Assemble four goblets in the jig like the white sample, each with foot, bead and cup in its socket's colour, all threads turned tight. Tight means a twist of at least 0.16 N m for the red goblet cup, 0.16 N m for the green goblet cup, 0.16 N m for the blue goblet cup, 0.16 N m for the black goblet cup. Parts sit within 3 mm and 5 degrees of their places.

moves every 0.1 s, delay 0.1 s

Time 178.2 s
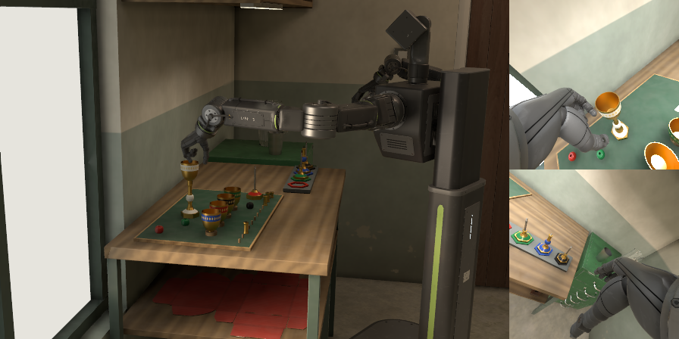C513 R614593909500600500410500543081t513490603i518589604m503590605r489590602l476588586e706569888 L459611731511595528593500463023t513485604i513437605m506463562r492467555l482467550e546571685

L485562475499496500500
L485565476
L486563477
L488557480499499501500
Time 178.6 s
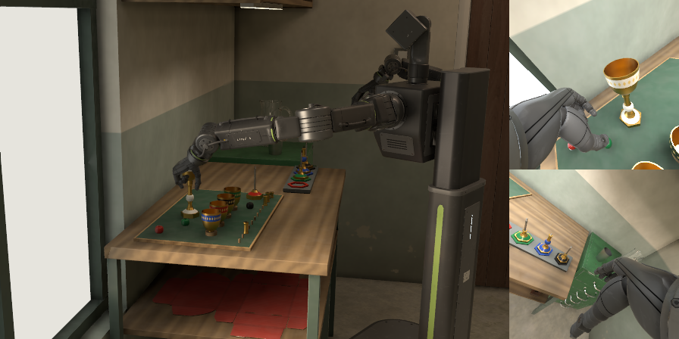C513 R614593909500600500410500543081t513490603i518589604m503590605r489590602l476588586e706569888 L454628724511595528594500466023t513485604i513437605m506463562r492467555l482467550e543574688

L491547483
L493536487
L496525491
hold
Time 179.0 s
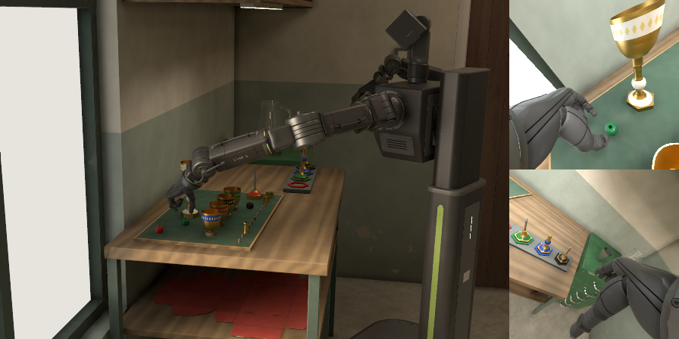C513 R613593909500600500410500543081t513490603i518589604m503590605r489590602l476588586e706569888 L450644718510595528594500467023t513485604i513437605m506463562r492467555l482467550e538579693

hold
hold
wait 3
L501499501
L501499502
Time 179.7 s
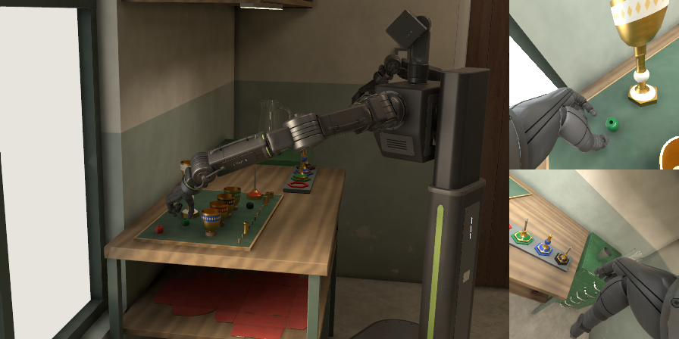C513 R614593909500600500410500543081t513490603i518589604m503590605r489590602l476588586e706569888 L450648717510596527594500467023t513485604i513437605m506463562r492467555l482467550e536581695

hold
hold
hold
hold
